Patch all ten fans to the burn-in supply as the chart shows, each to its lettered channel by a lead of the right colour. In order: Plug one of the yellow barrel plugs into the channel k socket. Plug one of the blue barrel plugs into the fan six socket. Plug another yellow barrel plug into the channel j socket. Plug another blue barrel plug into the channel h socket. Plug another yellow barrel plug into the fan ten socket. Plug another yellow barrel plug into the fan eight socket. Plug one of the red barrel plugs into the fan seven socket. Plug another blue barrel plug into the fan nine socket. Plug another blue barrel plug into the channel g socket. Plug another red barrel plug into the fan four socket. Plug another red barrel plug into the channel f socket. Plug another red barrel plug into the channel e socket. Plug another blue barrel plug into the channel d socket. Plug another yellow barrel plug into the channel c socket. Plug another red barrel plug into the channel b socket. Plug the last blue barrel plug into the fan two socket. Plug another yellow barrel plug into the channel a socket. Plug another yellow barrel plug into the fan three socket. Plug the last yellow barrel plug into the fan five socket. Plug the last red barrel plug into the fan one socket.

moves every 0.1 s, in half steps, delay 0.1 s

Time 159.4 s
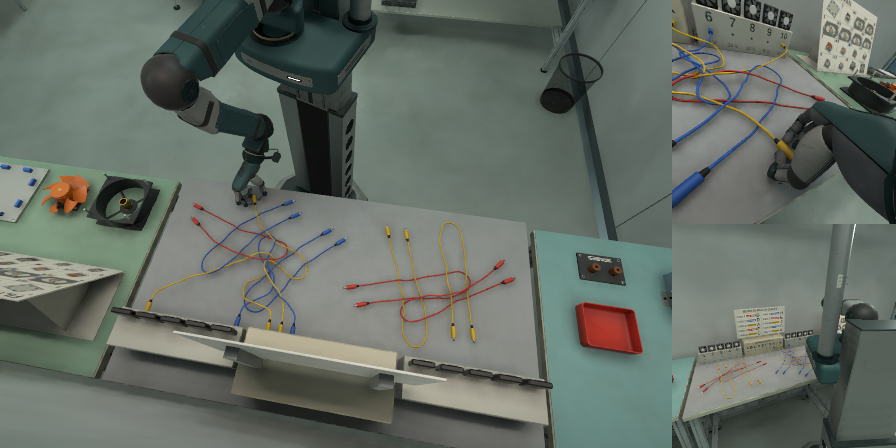C564 R434737385523592467418500443005t518531607i518559608m506543574e423615380

Rt500504500i501495500
Rt500500499i500499499
Rt500501498i500498498m500500497
hold
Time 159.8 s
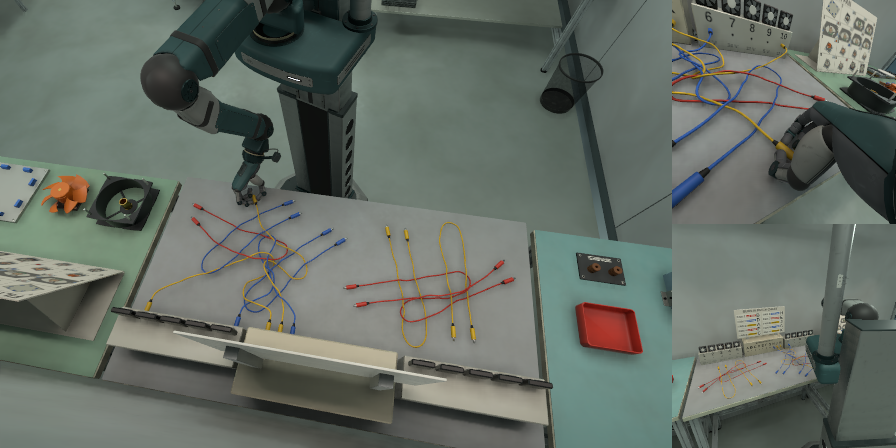C564 R434737385523592467418500443003t518532606i518557608m506543573e423615380

R500500500505494504500t500503499i500497499m500500497
R498500501511486509500m500500497
R497498502518476515500
R496498505522468521500m500501498
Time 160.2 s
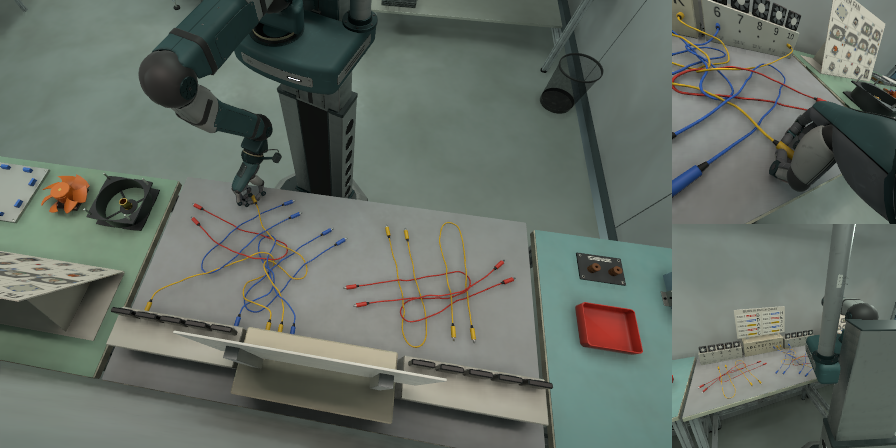C564 R434737386520595476424500435002t518534606i518557608m507543569e423611380

R493498505523460525500
R492498506524456527500
R491498504524452530500
R492498503519452531500
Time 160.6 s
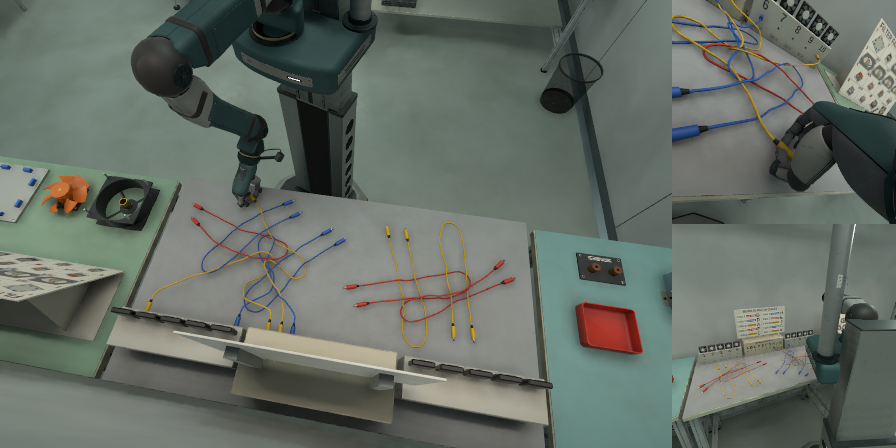C564 R432737388503600497449499414002t518534606i518557608m507544568e423605380

R492500503516452533500
R491500501511452534500
R490500500510452535500
R491500501509452537500
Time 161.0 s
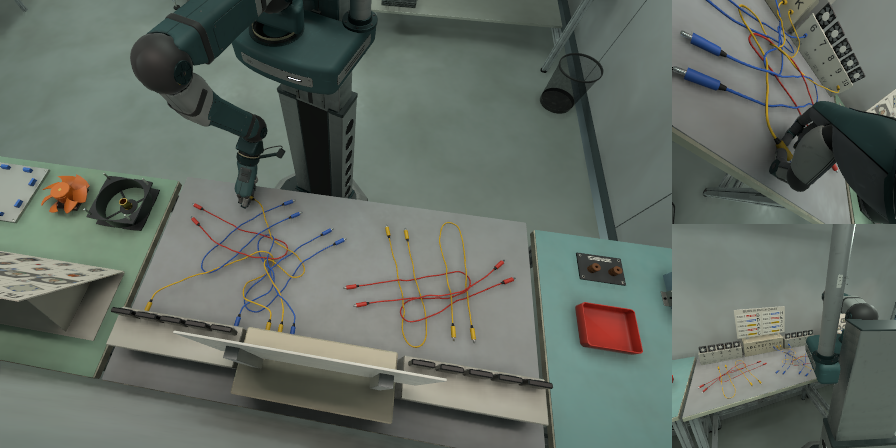C564 R429736389478597504483500402001t518534606i518557608m507544568e424605380

R493500500505454538500
R493502500503456539500
R493502500499462537500
R494502499497470534500
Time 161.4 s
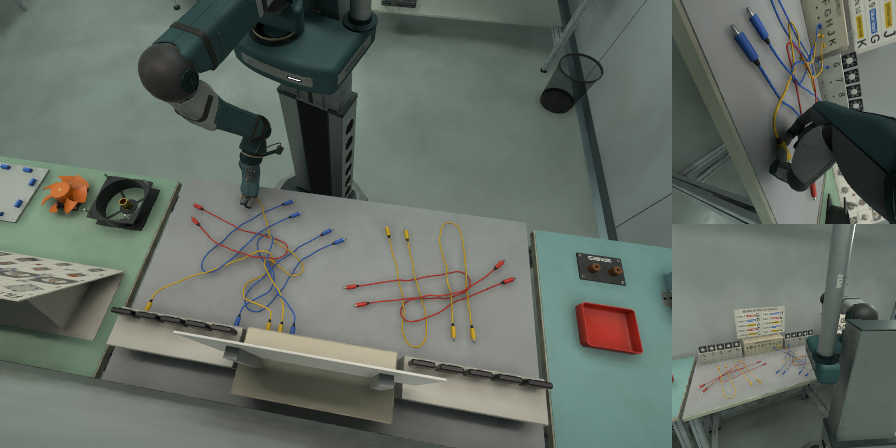C564 R426736388450587495515502401001t518534606i518557608m507544568e425611379

R496502501495478528500
R497502500496484522500
R497502500498488514500m500500499
R499502498499494508500
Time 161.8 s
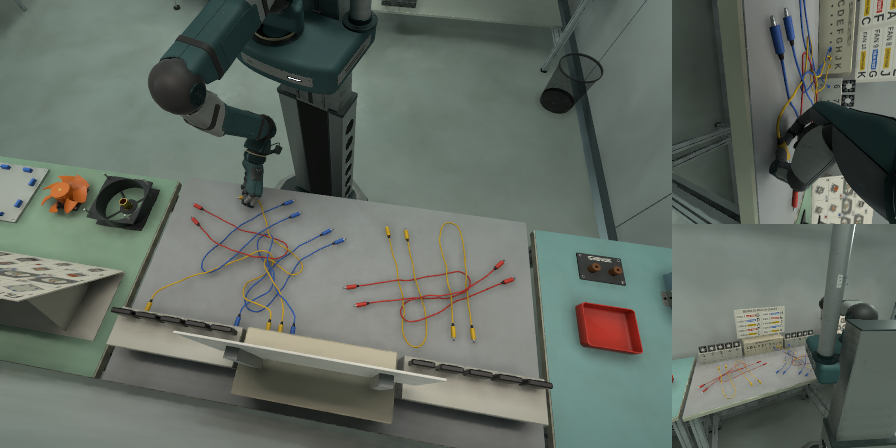C564 R425735388438577485528504404002t518534606i518557608m507544568e426617379

R500502500498498504500
Rm500500499
R500502500500500500500
hold
hold
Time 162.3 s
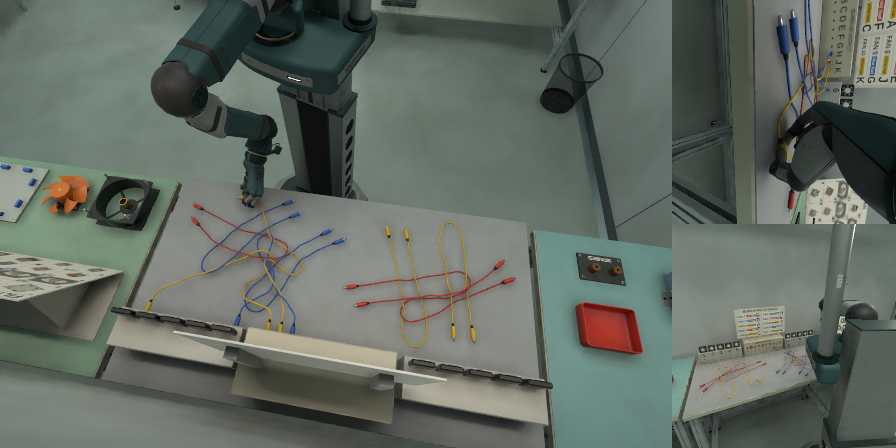C564 R425735388437576483529503404002t518534606i518557608m507544567e426618378

hold
hold
hold
Rt500505498i501493497
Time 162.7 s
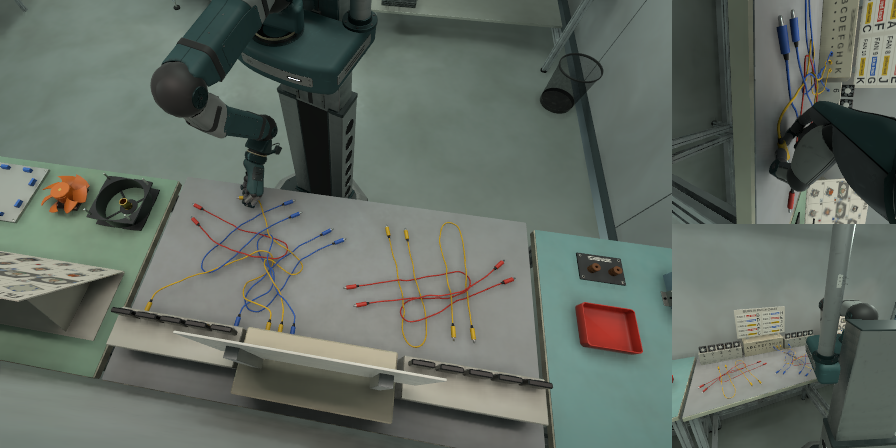C564 R425735388437576483529504404002t518534606i518557608m507544567e426618378

R498498501t501510495i502489494
R497486500t501514492i503486491m500500498
R495470493t501512493i502488493m500500497
R489456474t501509496i502491496
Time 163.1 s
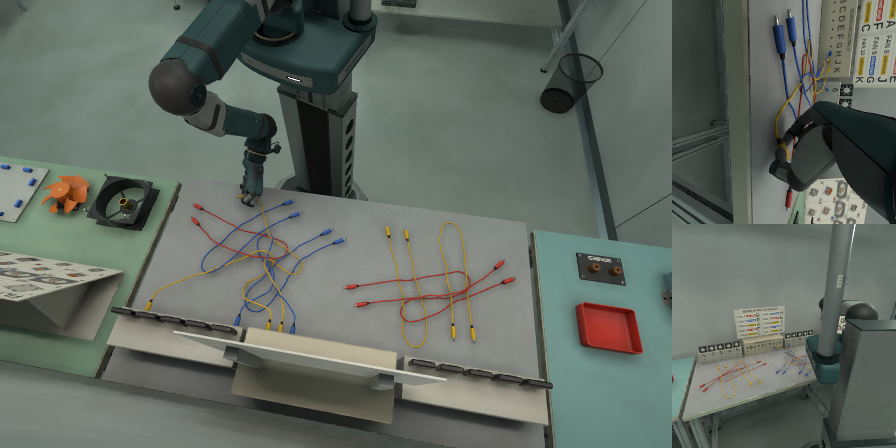C564 R424732387437576484529504404001t518534606i520556608m507544565e426614378

R476450448t500507497i500493497m500501498
R465458422
R455466405498500501500
R452474397t502507497
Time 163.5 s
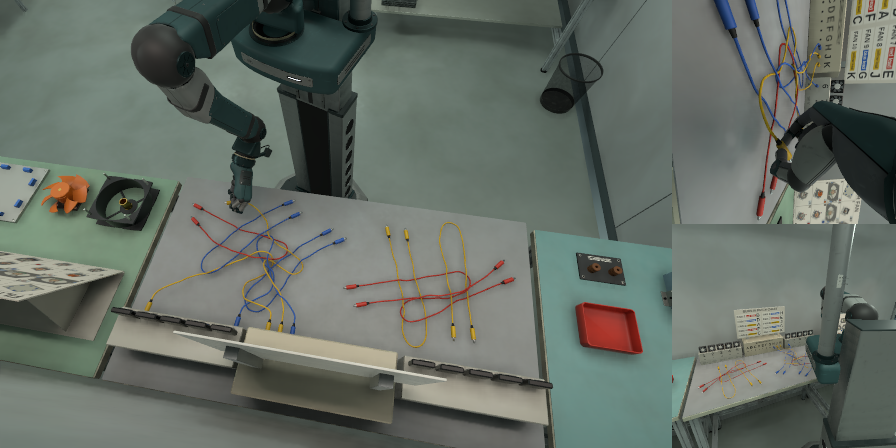C564 R417723372437576483529503404001t517534606i519556608m507545563e427597380

R451478393501498502500t502508496i502492495
R451482393t502510495i502490494
R451484393t502511494i502489493
R451488393498500501500t502513493i502488492
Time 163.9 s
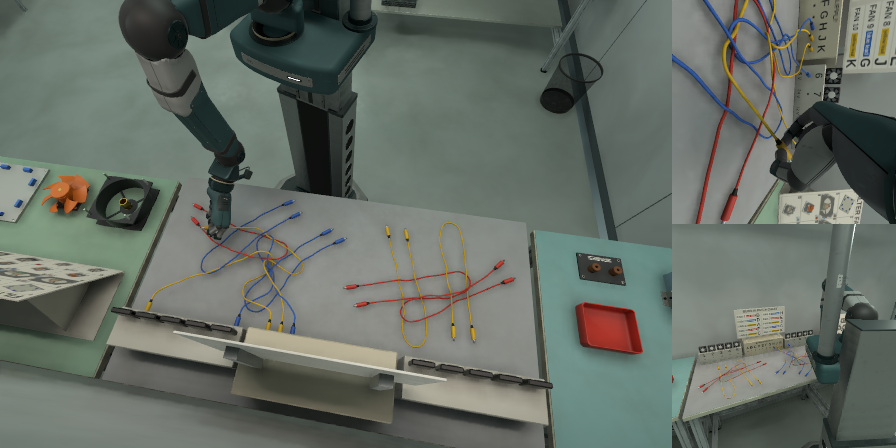C564 R406719348436575483530504405001t518534606i519555608m507545563e427588382

R453490391t502514492i502487491
R454494393t502515492i501486491
R454498393
R455504395501498502500
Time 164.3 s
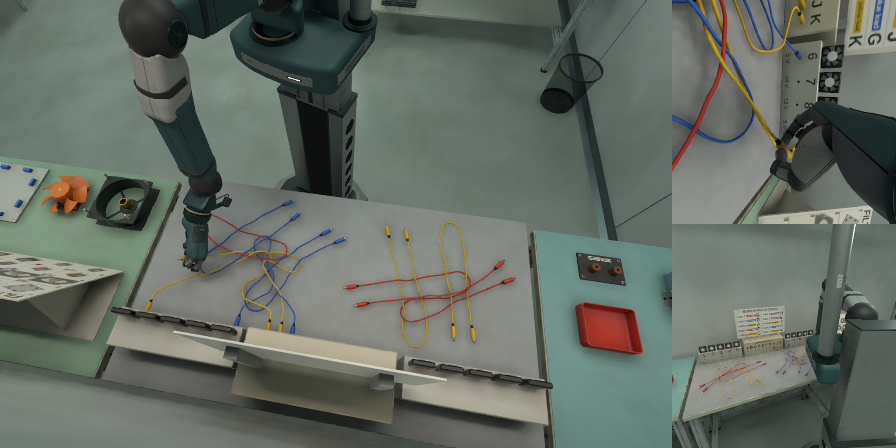C564 R396718328436575483530504405001t518535606i519555608m507545563e427589382

R462510402503494505500
R490510431516480513500
R518508463534466520500
R533506481542454524500
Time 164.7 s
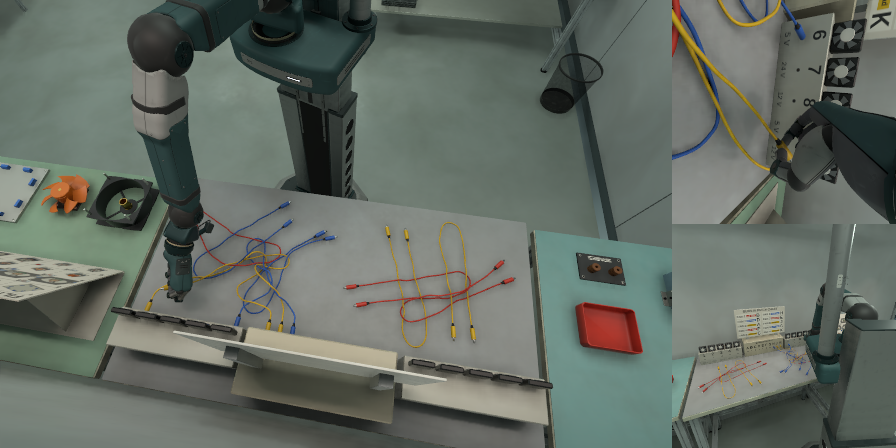C564 R391720310433572483539515409001t518535606i519555608m507545563e428596380

R537504486543448526500
R538506488543446523500
R536506489541446520500
R535506490540444518500
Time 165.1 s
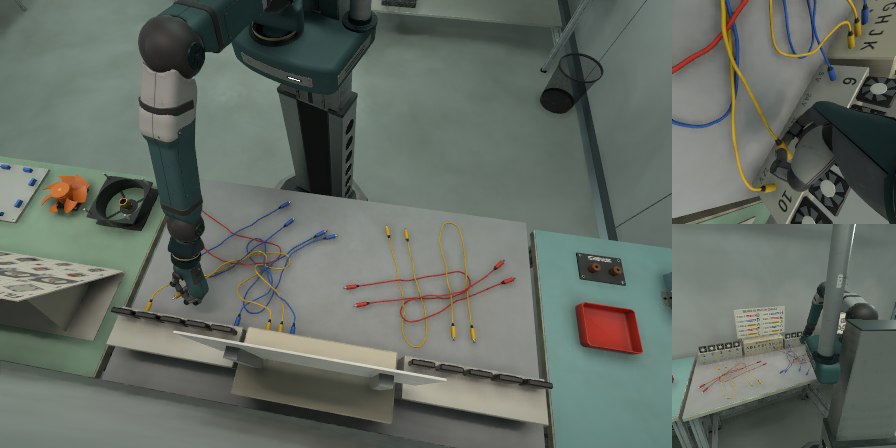C564 R398721307428565477563550441001t518535606i519555608m507545563e432596378

R533504491538446515500
R527504493532452511500
R521506492526460509500
R514510485516472506500
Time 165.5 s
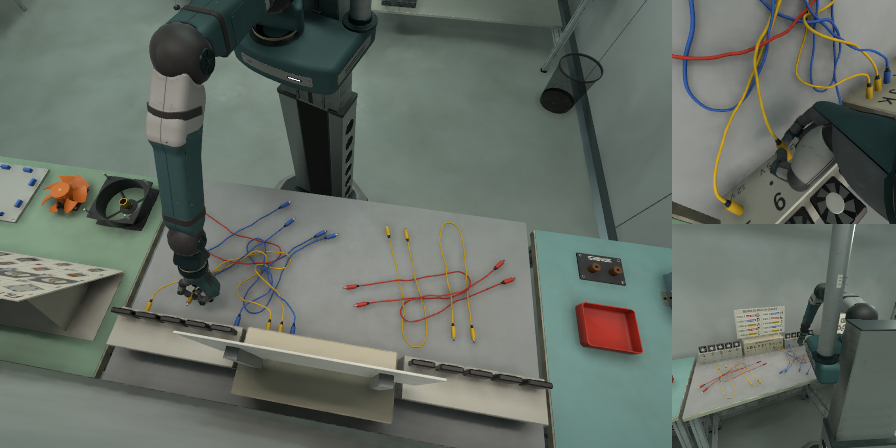C564 R405722305432565466572568486001t518535606i519555608m507545563e437598376

R507514478510482503500
R502514482506490501500t503513493i503488492
R498510487t502509496i502491495m500500499
R498506494t502506497i501494496
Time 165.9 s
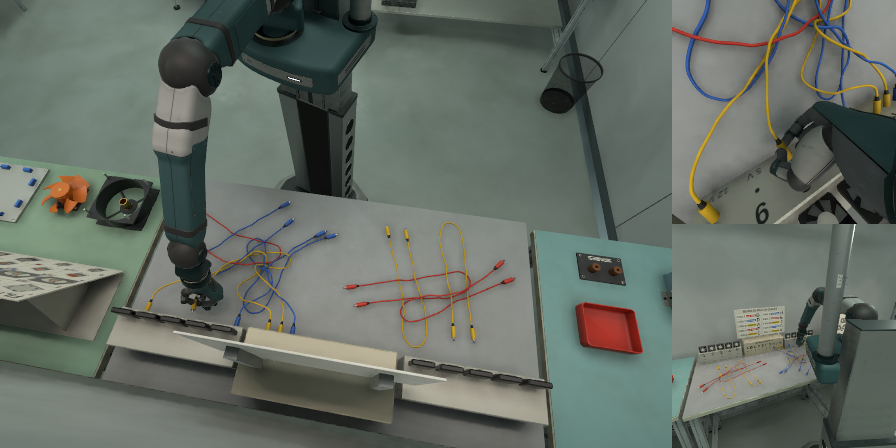C564 R406725301434566463572570496001t518534606i519555608m507545563e438604375

hold
hold
hold
hold
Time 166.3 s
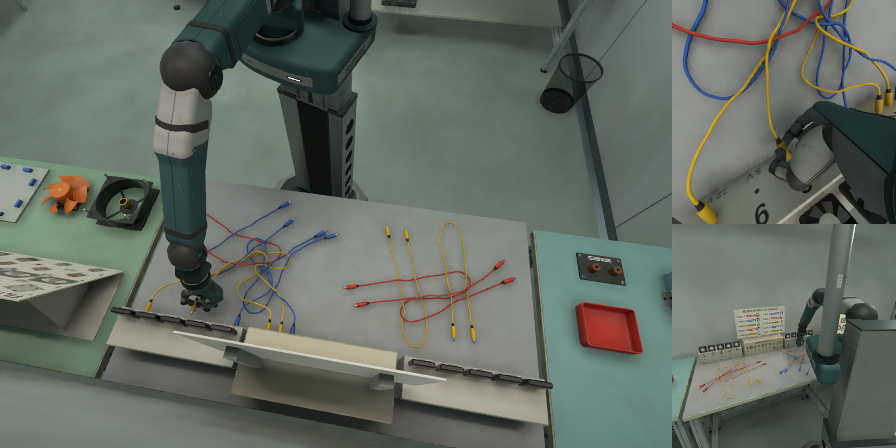C564 R406725300434565463572570496001t519534606i519556608m507545562e438605374

hold
R501498494508502497500
R500498490513506494500
R500500490517508493500
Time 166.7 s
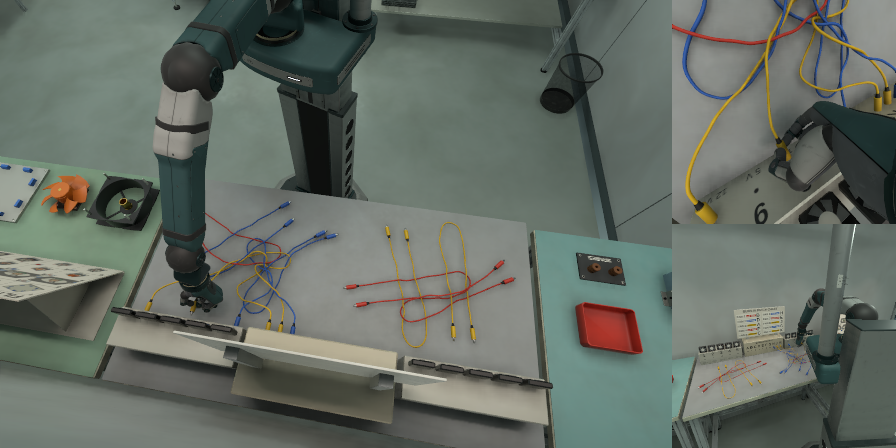C564 R406725300435569468573568498001t519534606i519556608m507545562e438607374

R500498490515506494500
R499498488509504496500
R498500487506504498500
R498500487502502499500
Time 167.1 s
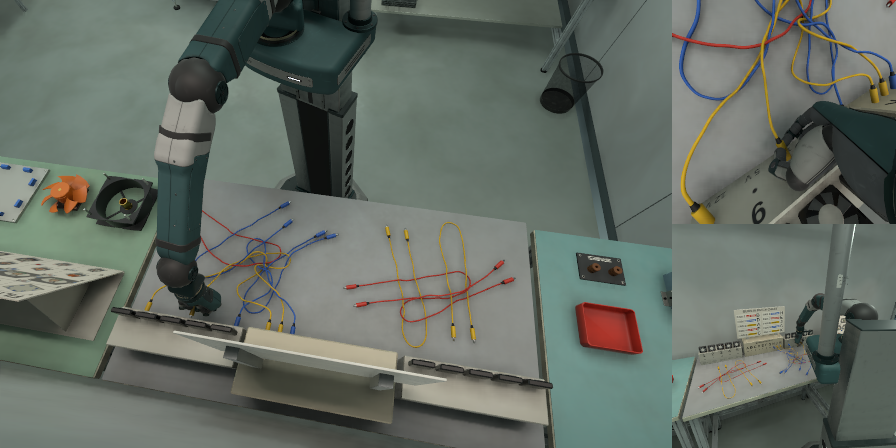C564 R406725298436573475575566501001t519534606i519556608m507545562e438612374

R498500487
R498498487
R498498487t500508497i502492496
Rt499509496i502490495
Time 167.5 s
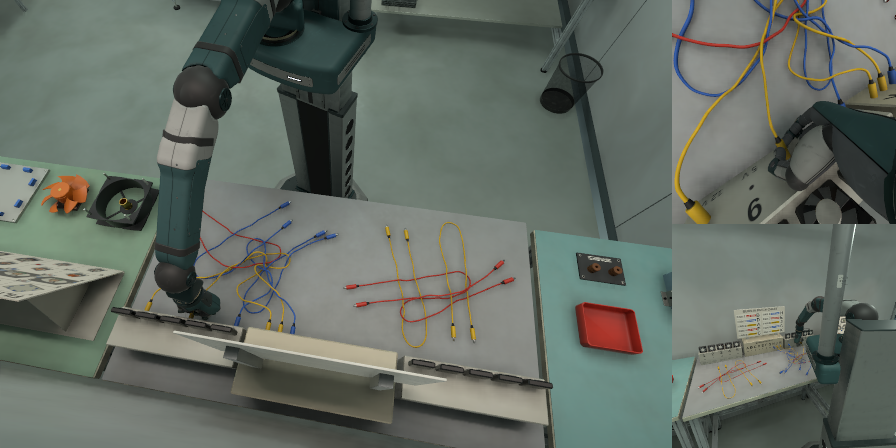C564 R406725295436573476575566501001t521534606i519556608m507545562e438617374

Rt498511495i502489494
Rt499512494i502488493
Rt499514493i502486492
Ri503486491
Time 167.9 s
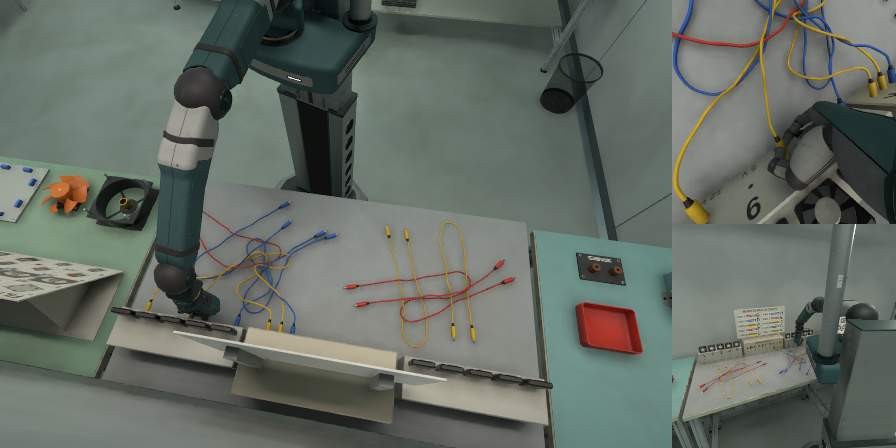C564 R406725295436573476575566501001t521535606i519556608m507545562e438617374

Ri503486491
hold
R497496492495496503500
R497496492491490504500
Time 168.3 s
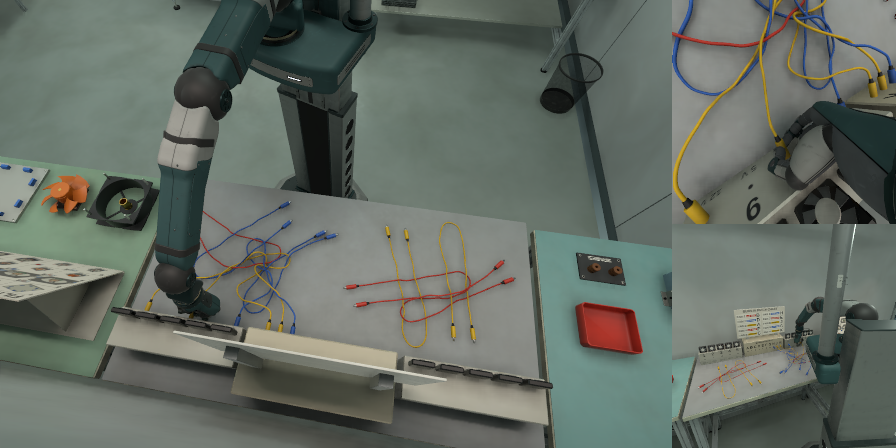C564 R406725295436573474575566501000t521535606i519556608m507545562e438616374

R496496491489490505500
R496496491491492504500
R495494486
R496494481
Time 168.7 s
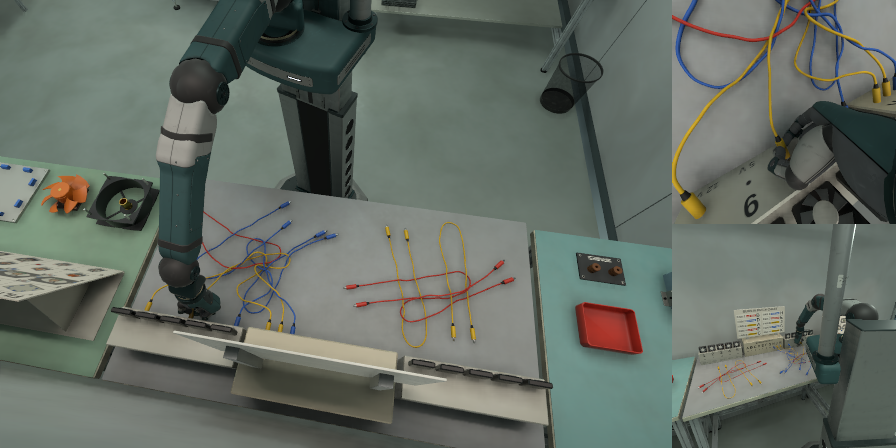C564 R405725295436569467573568501000t521535606i519556608m507545562e438613374

R495494479
R497494482
R496494483
Rt497513493
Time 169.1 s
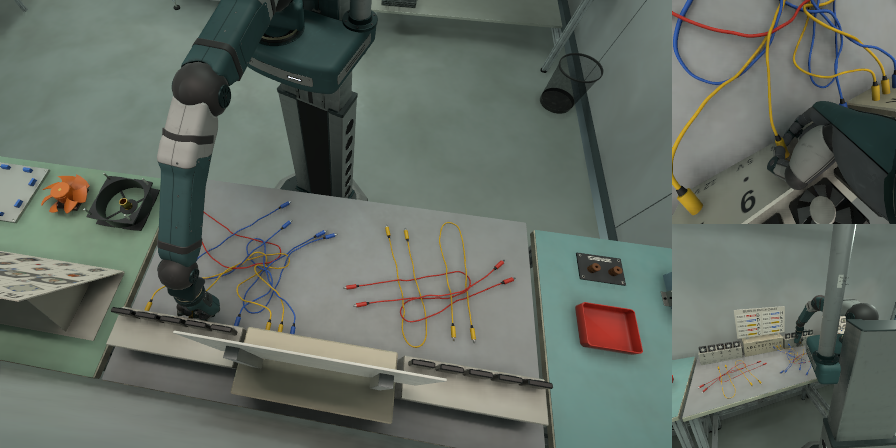C564 R405725293436569467573568502000t522535606i519556608m507545562e438615374

hold
hold
hold
R496496491
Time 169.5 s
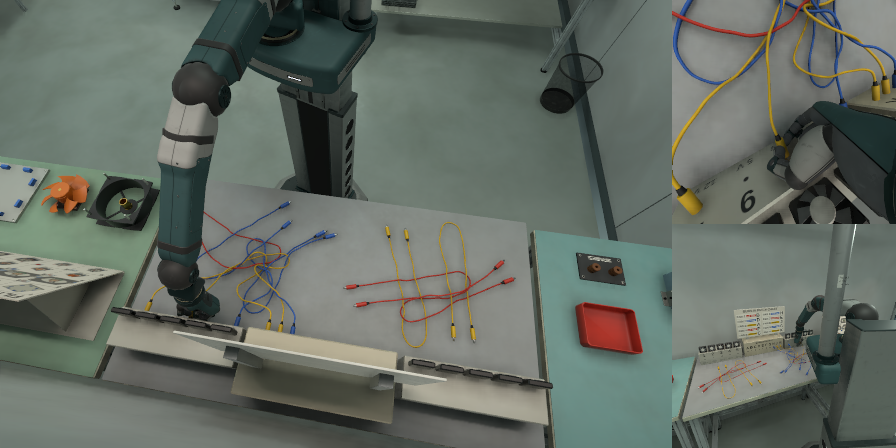C564 R405725293436569467573568502000t522535606i519556608m507545562e438615374

R498496497
R498496501498500501500
R499496506
Rt496513493i503485490
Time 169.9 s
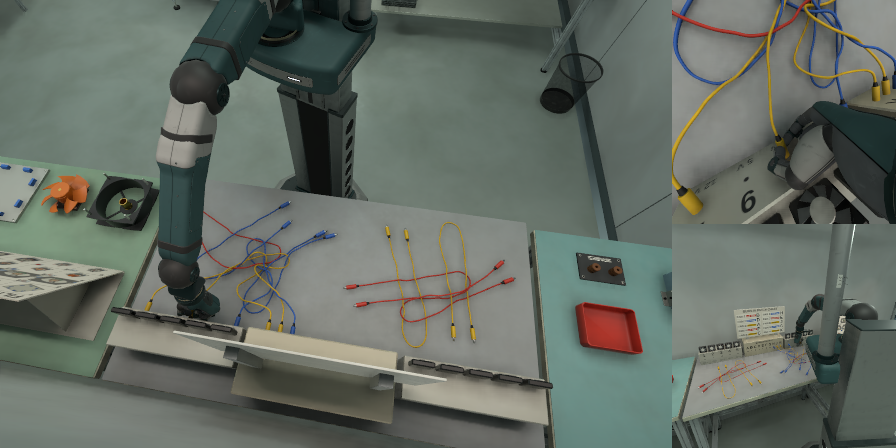C564 R405725294436569467573569501000t520535606i519556608m507545562e438613374

Rt498510494i502488492
Rt500503498i501495497
Rt501499500i499501500
Rt501496501i498503500
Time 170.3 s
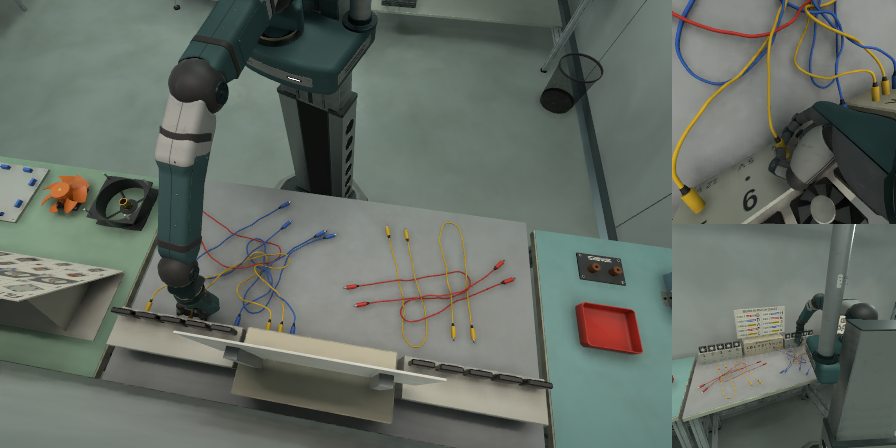C564 R405725294436569467573569501001t520535606i520556608m507545562e438612374

Rt501495502i499505500
Rt499494500i499507499m500499505
Rt498498499m500498507
Rt497501499i499503499m500499508
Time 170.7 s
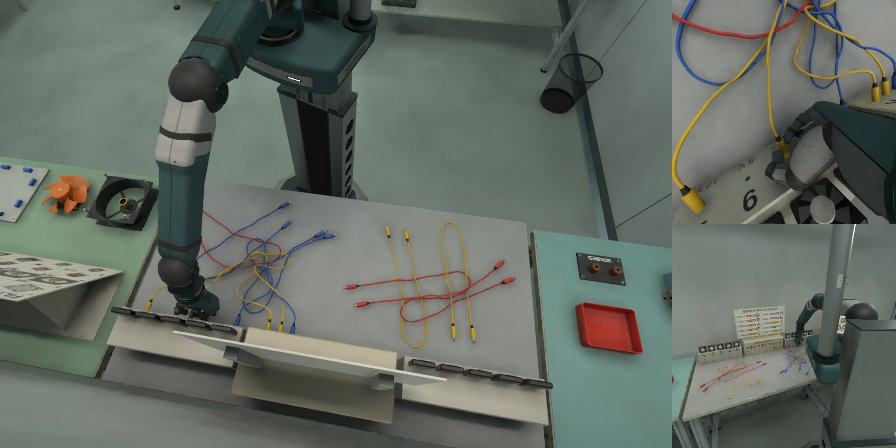C564 R405725294436569467573569501010t520529607i518563608m507544565e438612374

Rm500500506
Rt499501500i500499500m500500505
hold
hold
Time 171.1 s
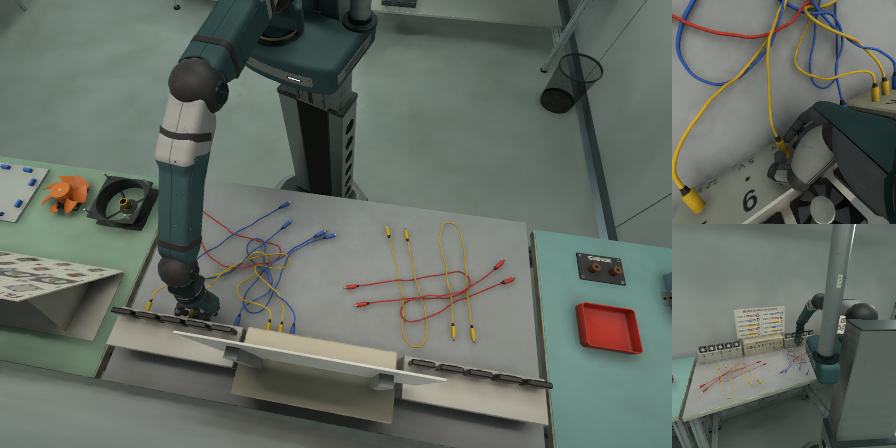C564 R405725294436569467573569501008t518530606i518564608m507543573e438612374

R509490509500498500500
R518480519t499496500i499504500
R522472528500498500500
R521468537500500500500
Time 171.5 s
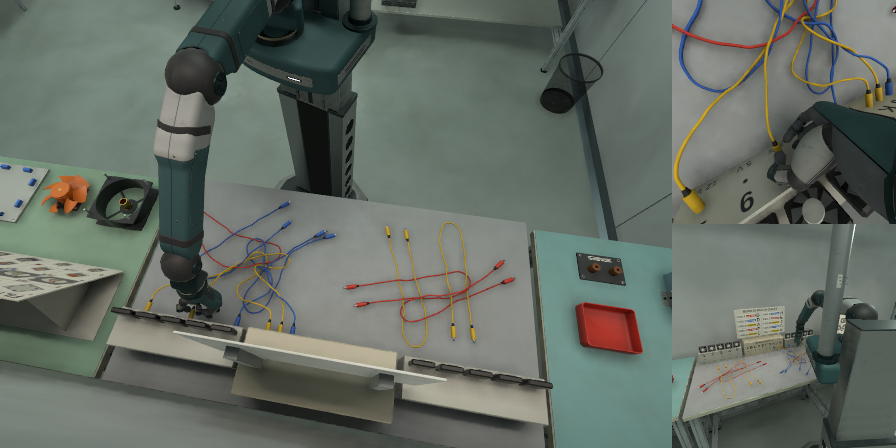C564 R408721298436569466573569502012t517528606i517567608m507543574e439604374

R511466546498514497500i500501500
R499470557493534493500
R488482562489554488500
R483494563486568483500
